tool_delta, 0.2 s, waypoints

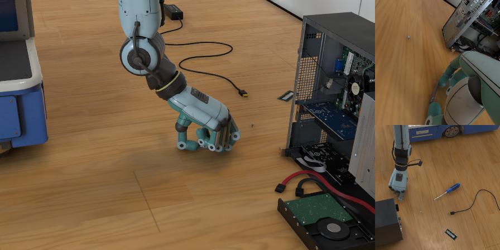R 57 577 953, 4 100 1, 99 -3 -12, 21, tips 20 28 128, 20 83 129, 7 52 85, -12 48 76, -25 47 68. Camera 573, 1 47 88, 100 -3 0

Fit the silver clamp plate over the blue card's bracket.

R500500501500500500485t500503499i501495499m500500496r500500497l501501497
